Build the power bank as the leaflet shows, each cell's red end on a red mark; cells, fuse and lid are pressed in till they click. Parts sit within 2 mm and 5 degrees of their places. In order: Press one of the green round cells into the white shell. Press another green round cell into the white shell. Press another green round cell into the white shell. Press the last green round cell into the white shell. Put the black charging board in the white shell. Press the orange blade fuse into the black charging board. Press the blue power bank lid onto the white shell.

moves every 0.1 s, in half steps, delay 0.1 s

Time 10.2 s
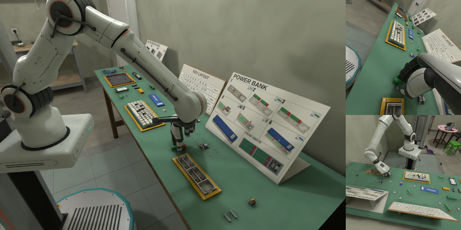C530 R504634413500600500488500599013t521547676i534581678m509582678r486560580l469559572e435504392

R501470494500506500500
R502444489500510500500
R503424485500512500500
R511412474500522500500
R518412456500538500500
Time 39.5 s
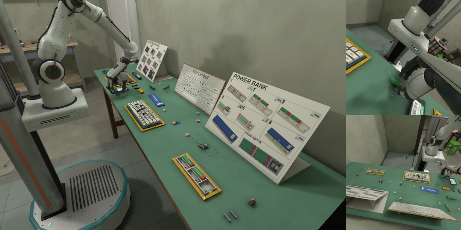C530 R406628552500600500417500444032t521540677i534593678m509593678r486557594l470555585e380494519

R502504489500502500500
R504506489
R504508491
R503508491
R503508491
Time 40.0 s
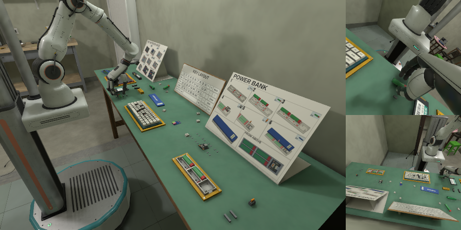C530 R407630550500600500416500445032t521540677i534593678m509593678r486557594l470555585e381494519

R503508491
R503508493
R503508493
R504506491
R503508491
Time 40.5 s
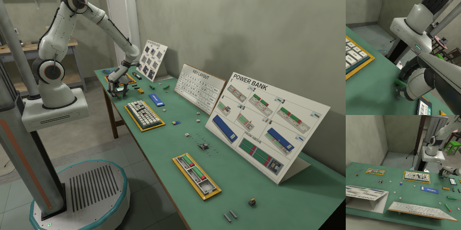C530 R408633549500600500416500445032t521540677i534593678m509593678r486557594l470555585e383495519

R501508496
R500510498
R500498498
hold
hold
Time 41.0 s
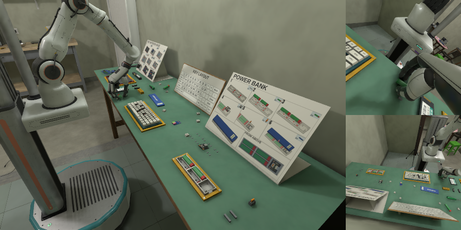C530 R409634548500600500416500445032t521540677i534593678m509593678r486557594l470555585e383496519

hold
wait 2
Rt500503500i500496500m500496500
R500500500t500505500i500495500m500494500
Ri500495500m500494500
R500500498t500504500i500495500m500494500
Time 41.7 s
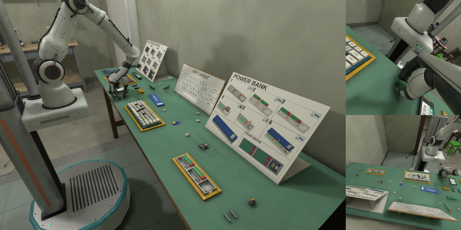C530 R409634548500600500416500445024t521543677i534589678m509589678r486557594l470555585e383496519

Rt500504500i500495500m500494500
Rt500504500i500494500m500494500
Rt500505500i500494500m500498500
Rt500501499i500499499m500498499
Rt500506498i499498499m500496498r500500498l500500499
